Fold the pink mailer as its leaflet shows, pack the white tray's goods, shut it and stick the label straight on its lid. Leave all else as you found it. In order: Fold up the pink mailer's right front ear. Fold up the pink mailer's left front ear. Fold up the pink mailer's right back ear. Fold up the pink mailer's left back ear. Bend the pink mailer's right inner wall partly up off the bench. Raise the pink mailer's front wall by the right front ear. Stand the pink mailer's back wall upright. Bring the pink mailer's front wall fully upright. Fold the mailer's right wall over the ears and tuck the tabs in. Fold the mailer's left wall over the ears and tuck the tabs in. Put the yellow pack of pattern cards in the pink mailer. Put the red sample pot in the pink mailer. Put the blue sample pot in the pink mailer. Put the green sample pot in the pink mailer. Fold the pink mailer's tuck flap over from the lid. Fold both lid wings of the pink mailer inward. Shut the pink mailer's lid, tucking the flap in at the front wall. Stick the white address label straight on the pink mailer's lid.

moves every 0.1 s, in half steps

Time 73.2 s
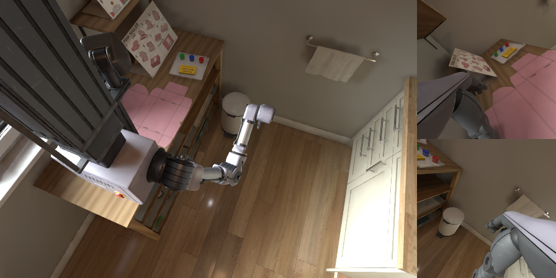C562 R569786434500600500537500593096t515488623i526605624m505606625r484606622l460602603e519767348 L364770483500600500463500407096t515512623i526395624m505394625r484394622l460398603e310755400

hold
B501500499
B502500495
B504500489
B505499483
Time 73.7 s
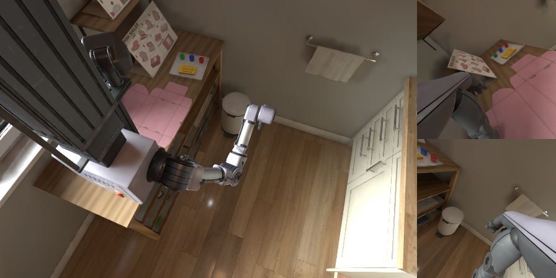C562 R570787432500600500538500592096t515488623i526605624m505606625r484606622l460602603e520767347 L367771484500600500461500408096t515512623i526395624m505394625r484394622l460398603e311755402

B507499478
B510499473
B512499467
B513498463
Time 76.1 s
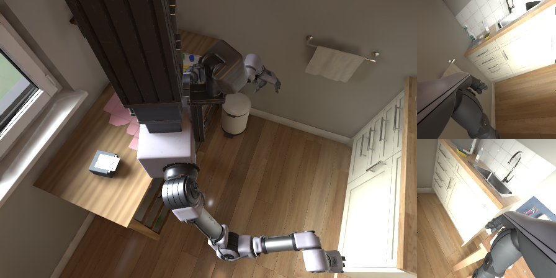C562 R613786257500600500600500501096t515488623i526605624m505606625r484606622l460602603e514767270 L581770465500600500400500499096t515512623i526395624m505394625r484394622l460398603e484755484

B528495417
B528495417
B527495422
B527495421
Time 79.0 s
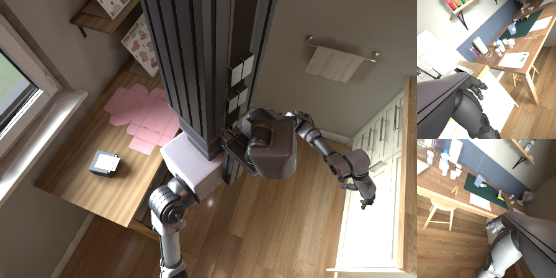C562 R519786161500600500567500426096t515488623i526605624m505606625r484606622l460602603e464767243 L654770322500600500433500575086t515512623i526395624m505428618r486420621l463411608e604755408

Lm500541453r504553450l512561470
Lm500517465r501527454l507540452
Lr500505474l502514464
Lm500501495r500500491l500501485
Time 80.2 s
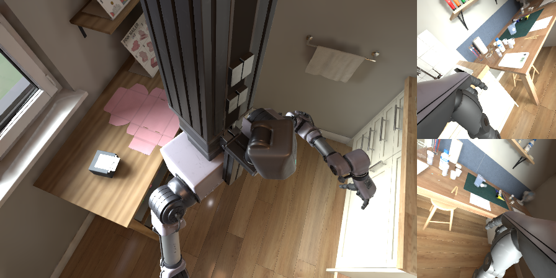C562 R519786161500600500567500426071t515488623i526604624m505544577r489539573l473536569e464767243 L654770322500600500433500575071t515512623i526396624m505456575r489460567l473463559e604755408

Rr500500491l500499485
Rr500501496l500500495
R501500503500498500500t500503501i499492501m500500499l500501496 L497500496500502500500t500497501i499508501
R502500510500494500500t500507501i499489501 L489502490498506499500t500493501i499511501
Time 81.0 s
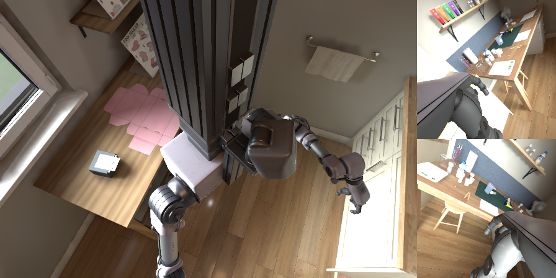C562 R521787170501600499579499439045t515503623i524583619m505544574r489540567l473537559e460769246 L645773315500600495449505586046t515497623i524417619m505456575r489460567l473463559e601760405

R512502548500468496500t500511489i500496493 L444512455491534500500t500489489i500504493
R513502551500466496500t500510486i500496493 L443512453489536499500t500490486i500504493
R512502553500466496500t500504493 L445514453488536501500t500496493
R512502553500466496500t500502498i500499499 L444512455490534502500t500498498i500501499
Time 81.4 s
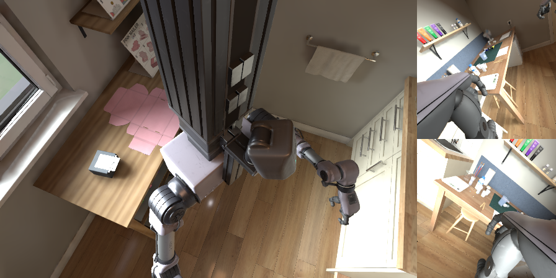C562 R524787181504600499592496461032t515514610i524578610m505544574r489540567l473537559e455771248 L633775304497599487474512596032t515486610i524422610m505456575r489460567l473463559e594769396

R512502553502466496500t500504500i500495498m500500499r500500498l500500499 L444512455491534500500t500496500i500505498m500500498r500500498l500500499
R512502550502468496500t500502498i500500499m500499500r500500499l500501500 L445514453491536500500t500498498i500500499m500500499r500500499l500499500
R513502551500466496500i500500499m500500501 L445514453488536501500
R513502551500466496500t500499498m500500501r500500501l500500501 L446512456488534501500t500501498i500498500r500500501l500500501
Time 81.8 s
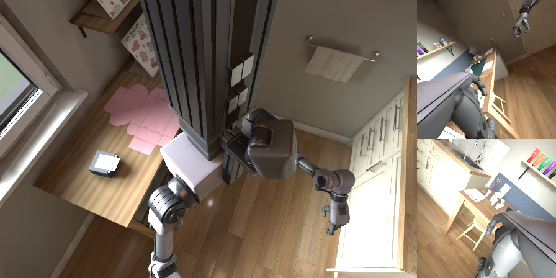C562 R527788191507600500598493482029t515516609i524577610m505543574r489540565l473538559e452772251 L622778295494598482497518598029t515484609i524423609m505456574r489460565l473462559e586777384

R512504553502468496500 L444512455491534500500
R513502551500468496500 L445512453491536500500
R513502551500466496500 L446514452490536502500
R513502551500466496500 L447514454491534500500
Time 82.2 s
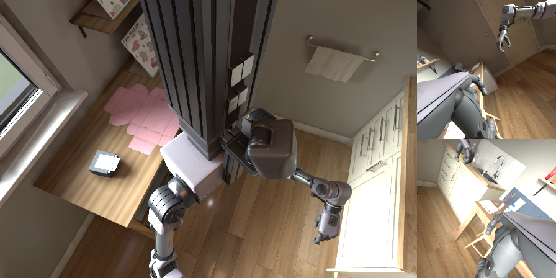C562 R530788204510600502599490511030t515515608i524577610m505543575r489540566l473538560e452773253 L608781284487596477526526593030t515485608i524423609m505456574r489460566l473462560e577782370

R513502551501466498500 L445512453491536500500
R512502550501468498500 L445512453489536499500
R513502551500468496500 L445512453488536501500
R512504553500466496500 L445514453490534502500
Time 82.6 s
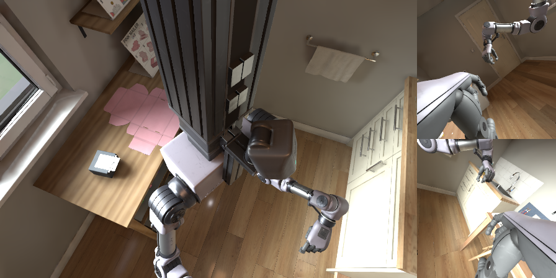C562 R533789215511599504593488535030t515515608i524577610m505543575r489540566l473538560e455775256 L595784273481594473549533581030t515485608i524423609m505456574r489460566l473462560e568783355

R513502551501468498500 L448512455491532500500
R514500545501470498500 L451512459491532500500
R511502537500476496500 L459510465494526499500
R506502525499484497500 L473506478496516500500
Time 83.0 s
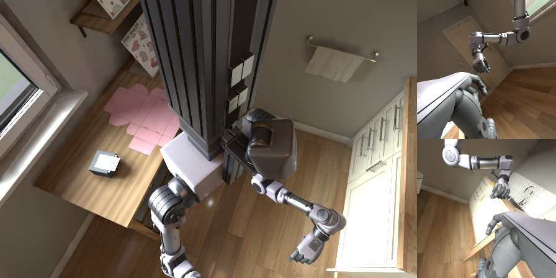C562 R535789223513599505585486552030t515515608i524577610m505543575r489540566l473538560e461778260 L586786266475593473564537567030t515485608i524423609m505456574r489460566l473462560e561780342

R502500514500490500500 L486502489497510501500
L495502496
hold
hold
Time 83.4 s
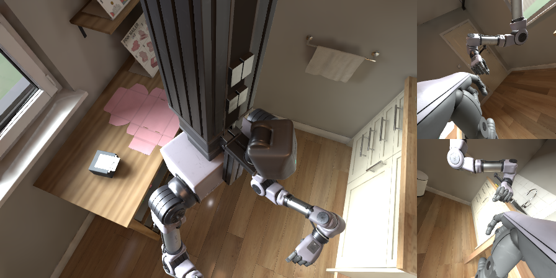C562 R536789225513599506582486555030t515515608i524577610m505543575r489540566l473538560e463778260 L584787264474593473567538564030t515485608i524423609m505456574r489460566l473462560e560780340

hold
hold
B500501499
B497506492
B492517479
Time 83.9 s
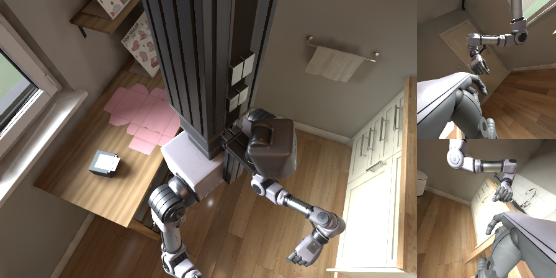C562 R534789226513599506583486554030t515515608i524577610m505543575r489540566l473538560e462778262 L583786264473593473568538563030t515485608i524423609m505456574r489460566l473462560e560780341

B487529464
L500500504 B483540450
B480548440
B478555432
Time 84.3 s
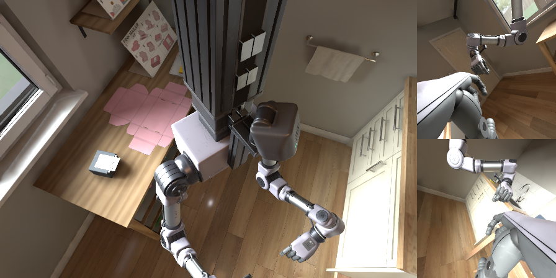C562 R525789239513599504591486540030t515515608i524577610m505543575r489540566l473538560e459778283 L579786269470593478577538552030t515485608i524423609m505456574r489460566l473462560e567780347

B477558428
B477557428
B478553433
B480548440
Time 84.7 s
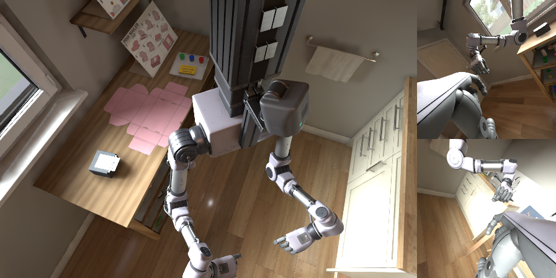C562 R515789260514599501597486520030t515515608i524577610m505543575r489540566l473538560e460778316 L574787278466593485586538534030t515485608i524423609m505456574r489460566l473462560e579780356

B483540450
B488529463
B493516479
B498505492
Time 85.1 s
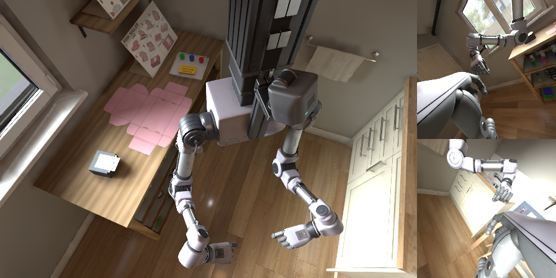C562 R513789270514599499598486511030t515515608i524577610m505543575r489540566l473538560e464778334 L573786282464593488589538526030t515485608i524423609m505456574r489460566l473462560e587780360

B500500497
B500499493
B499499487
B498500481
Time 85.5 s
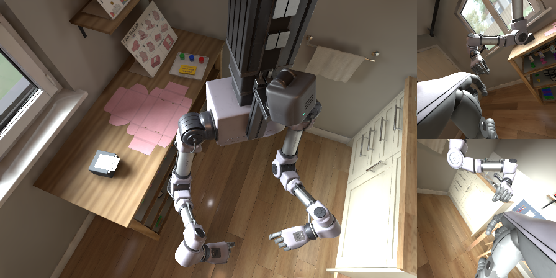C562 R509789270514599499599486508030t515515608i524577610m505543575r489540566l473538560e462778336 L570786281464593489590538523030t515485608i524423609m505456574r489460566l473462560e586780359

B497500476
B497500470
B497499465
B497499461
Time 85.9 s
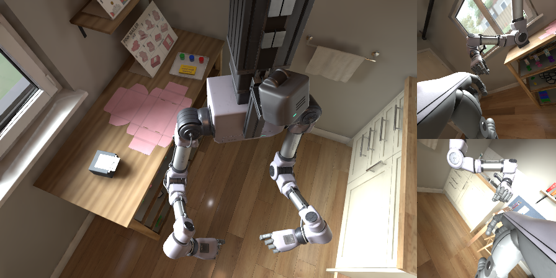C562 R497789274514599498599486499030t515515608i524577610m505543575r489540566l473538560e458778343 L559786279463593492592538515030t515485608i524423609m505456574r489460566l473462560e582780356

L500500500 B496499456
B496499452
B496499448
B496499444
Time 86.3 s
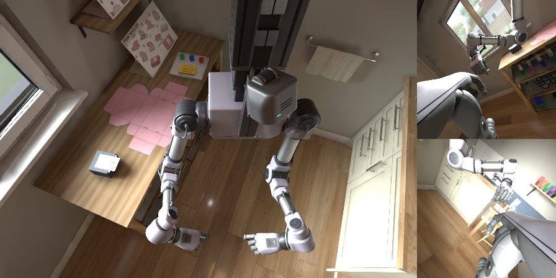C562 R479789283513599496598486484030t515515608i524577610m505543575r489540566l473538560e451778356 L541786278463593498593537501030t515485608i524423609m505456574r489460566l473462560e576780351

B495499439
B494498437
B494498434
B494498429
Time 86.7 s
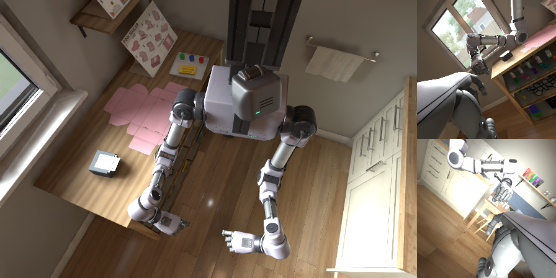C562 R458789298512599493593486465030t515515608i524577610m505543575r489540566l473538560e445778375 L517787281463593506591538482030t515485608i524423609m505456574r489460566l473462560e567780346

B494498427
B494498425
B494499423
B493499419
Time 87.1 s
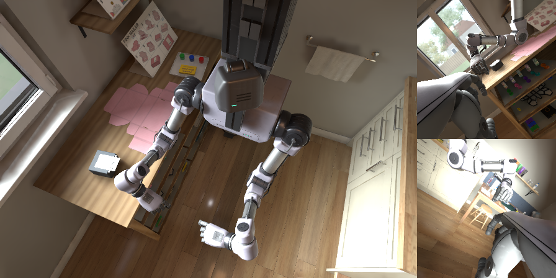C562 R437789321510599490582486444030t515515608i524577610m505543575r489540566l473538560e443778399 L491786291465593514584537462030t515485608i524423609m505456574r489460566l473462560e554780342

B493498418
B493498417
B493498415
B493498414
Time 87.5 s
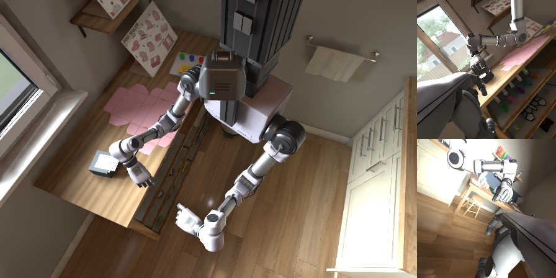C562 R422789351508599488565486425030t515515608i524577610m505543575r489540566l473538560e446778425 L466786308470593522572537442030t515485608i524423609m505456574r489460566l473462560e540780341

B493498414
B493498413
B492498413
B492498415
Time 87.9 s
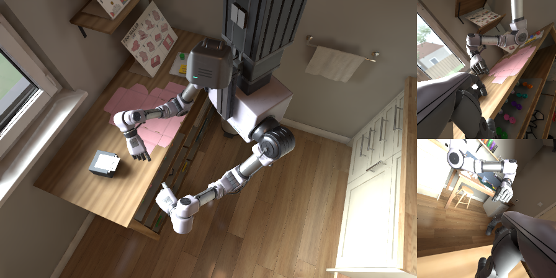C562 R414789385504599486543486411030t515515608i524577610m505543575r489540566l473538560e457778449 L446786331477593530554537425030t515485608i524423609m505456574r489460566l473462560e526780344

B493498416
B494499419
B493499419
B493498420
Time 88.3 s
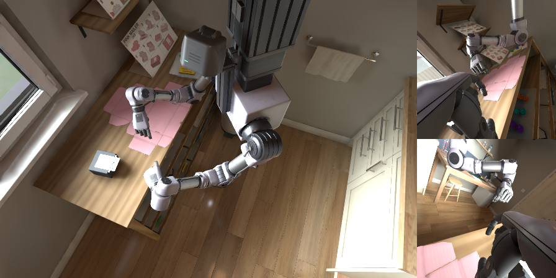C562 R415789418501599486520486403030t515515608i524577610m505543575r489540566l473538560e473778470 L433786358485593534534537414030t515485608i524423609m505456574r489460566l473462560e514780351

R502502501 B494498423
B494498425
B494498426
B494498430
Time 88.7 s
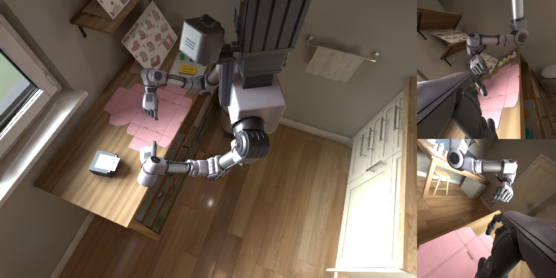C562 R423789447498599486497486401030t515515608i524577610m505543575r489540566l473538560e492778484 L427787385493593537513537408030t515485608i524423609m505456574r489460566l473462560e504780359

B494499433
B495499438
B495499441
B495498443
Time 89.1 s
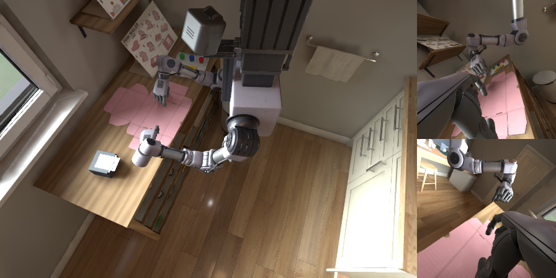C562 R435789468495599487479486403030t515515608i524577610m505543575r489540566l473538560e510778493 L427786407500593538496537407030t515485608i524423609m505456574r489460566l473462560e497780368

B496498448
B496499453
B496499458
B497499462
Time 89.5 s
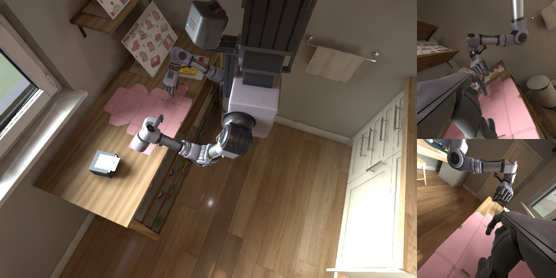C562 R446789483493599488465486407030t515515608i524577610m505543575r489540566l473538560e525778497 L430787424506593537483537409030t515485608i524423609m505456574r489460566l473462560e494780375

B498499467
B498500472
B498500476
B498499481
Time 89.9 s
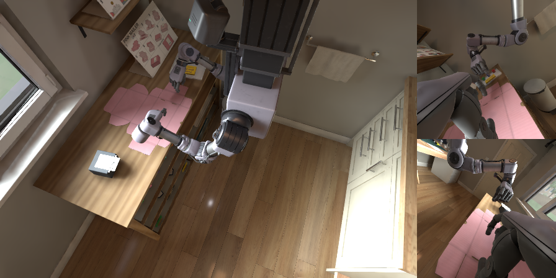C562 R453789490492599488458486410030t515515608i524577610m505543575r489540566l473538560e534778498 L432786432508593537476538410030t515485608i524423609m505456574r489460566l473462560e492780380

B499499487
B499500492
hold
hold
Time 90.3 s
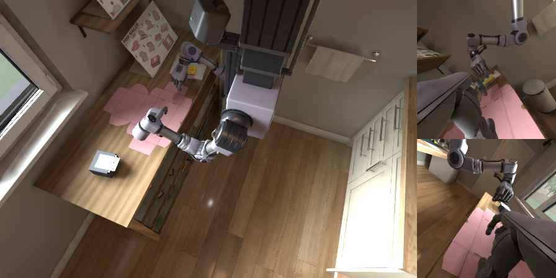C562 R456789493492599488456486411030t515515608i524577610m505543575r489540566l473538560e537778498 L433787435509593536474538411030t515485608i524423609m505456574r489460566l473462560e492780381

hold
hold
hold
R500498500 L500498500
R500490500e500490500 L500490500e500490500
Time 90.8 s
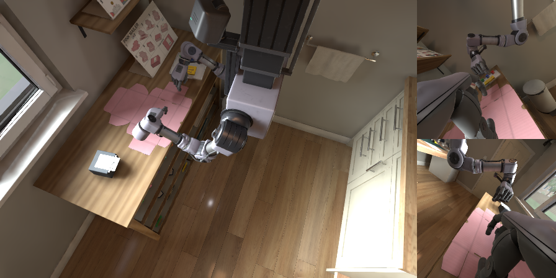C562 R456789493492599489456486411030t515515608i524577610m505543575r489540566l473538560e536778498 L433786435509593536474538411030t515485608i524423609m505456574r489460566l473462560e492780381

R500480500e500478500 L500478500e500478500
R500476500e500474500 L500476500e500474500
R500486500e500484500 L500486500e500484500
hold
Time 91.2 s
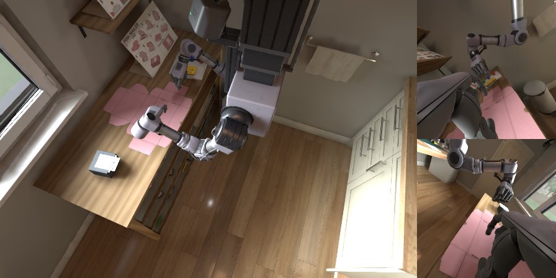C562 R456785493492599489456486411030t515515608i524577610m505543575r489540566l473538560e537774498 L433782435509593537474538411030t515485608i524423609m505456574r489460566l473462560e492775381

hold
hold
hold
B497498498
B492495494
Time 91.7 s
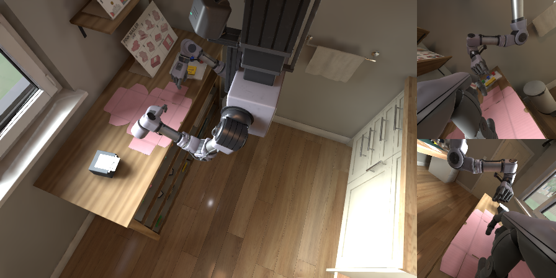C562 R457785493492599489456486411030t515515608i524577610m505543575r489540566l473538560e537774498 L434782436509593536473538411030t515485608i524423609m505456574r489460566l473462560e492776381

B490493492
hold
hold
hold
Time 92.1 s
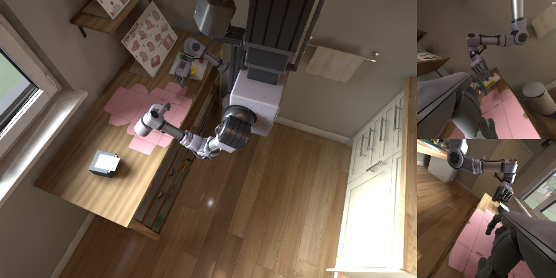C562 R460785495492599489455486412030t515515608i524577610m505543575r489540566l473538560e542774500 L437782438510593536472538412030t515485608i524423609m505456574r489460566l473462560e495776383

hold
R502500501
hold
hold
R500510500 L500510500
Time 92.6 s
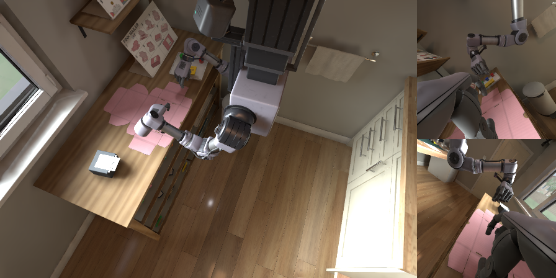C562 R460785495492599489455486412030t515515608i524577610m505543575r489540566l473538560e541774499 L437782438510593536472538412030t515485608i524423609m505456574r489460566l473462560e495776383

R500524500 L500524500
R502544501 L501544498
R502562501 L503562499
R502576501 L502576501
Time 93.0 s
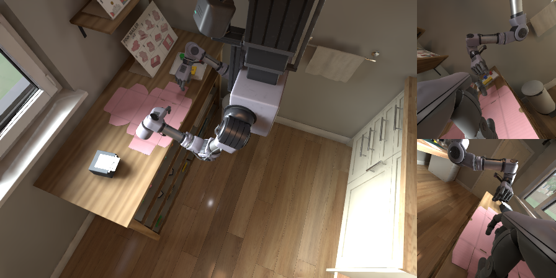C562 R460794495492599489455486412030t515515608i524577610m505543575r489540566l473538560e543776496 L437791438510593536472538412030t515485608i524423609m505456574r489460566l473462560e497777381

R501584498 L500584500
R500578500 L500580500
R500566500 L501568498
R502550501 L502550501
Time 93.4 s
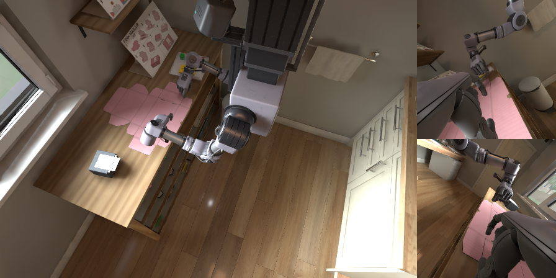C562 R460811495492599488455486412030t515515608i524577610m505543575r489540566l473538560e545778491 L437808438510593536472538412030t515485608i524423609m505456574r489460566l473462560e499778379

R502532501 L500532500
R500514500 L500514500
hold
L500500500
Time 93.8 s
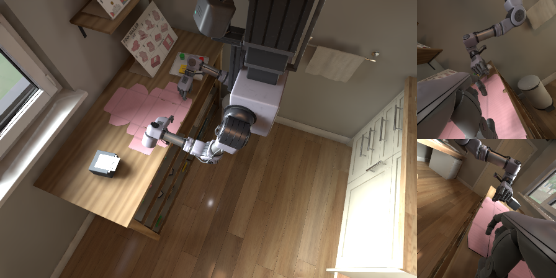C562 R461815495492599489455486412030t515515608i524577610m505543575r489540566l473538560e545778490 L437813438510593536472538412030t515485608i524423609m505456574r489460566l473462560e499778379

hold
R499500502
R498504499 L500504500
R498508499 L500508500
R499512497 L500510500
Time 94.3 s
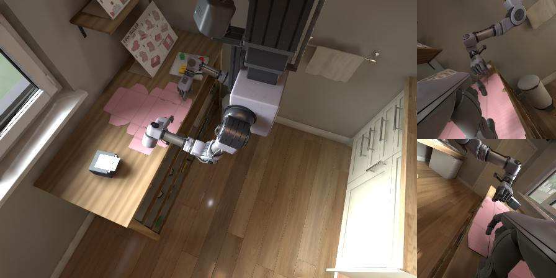C562 R460816495492599489455486412030t515515608i524577610m505543575r489540566l473538560e545778490 L437814438510593536472538412030t515485608i524423609m505456574r489460566l473462560e499778379

R499512497 L500510500
R499512497 L500512500
R500510500 L500512500
R500510500 L500512500
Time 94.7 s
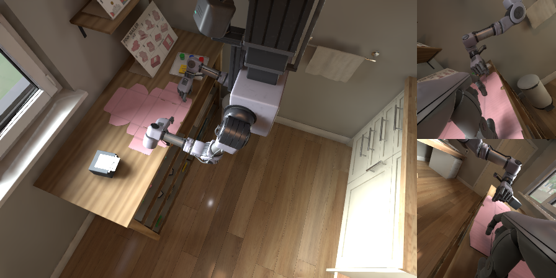C562 R460819495492599489455486412030t515515608i524577610m505543575r489540566l473538560e544778489 L437816438510593536472538412030t515485608i524423609m505456574r489460566l473462560e499778379

R499512497 L500510500
R499512497 L498510499
R499510497 L498512499
R499510497 L500512500
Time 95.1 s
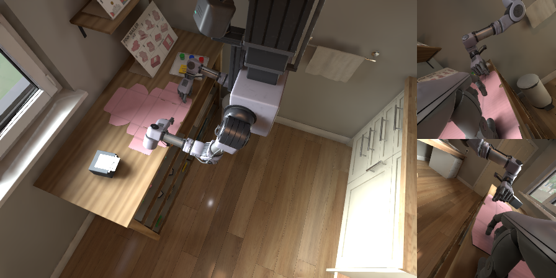C562 R460821494492599489455486412030t515515608i524577610m505543575r489540566l473538560e544779488 L437818438510593536472538412030t516484608i524423609m505456574r489460566l473462560e499778378

R500498500 L502500501
hold
hold
L500500500
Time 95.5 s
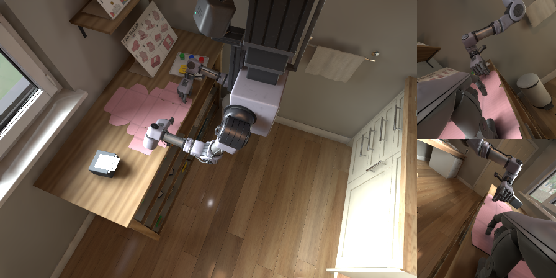C562 R460821494492599489455486412030t516515608i524577610m505543575r489540566l473538560e544779488 L437818438510593536472537411030t516485608i524423609m505456574r489460566l473462560e499778379

hold
hold
R498500495 L500506500
R496502489 L500512500
R493502481 L500516500
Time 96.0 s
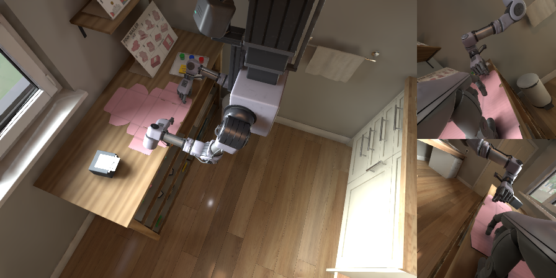C562 R459821493492599489455486412030t516515608i524577610m505543575r489540566l473538560e544779487 L437818438509593536472537411029t517484608i524423609m505456574r489460566l473462560e499778379

R491502478 L500520500t498501501
R493498479497500501500 L503522499t498502501
R494494484 Lt497503501
R496486485492500503500 Lt496503500
